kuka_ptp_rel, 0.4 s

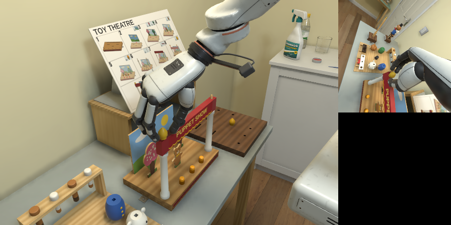R joints -20 1 132 -106 -31 79, 480 261 240, 18 0 -98, 33 94 6, 31, tips 22 40 176, 34 93 178, 9 94 178, -14 57 87, -31 57 78. Torso joints 576. Base. Camera 73 630 610, 62 -60 -50, -70 -71 -2

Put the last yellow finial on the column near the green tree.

PTP_REL {A1 1.00, A2 -1.47, A3 -1.24, A4 -4.01, A5 -2.18, A6 5.02}
GRIP(31.9)
SET_index({index_x -1.0, index_y -0.7, index_z -0.1})
SET_ring({ring_x 0.2, ring_y -0.2, ring_z 2.7})
SET_little({little_x -0.7, little_y 1.9, little_z 4.1})
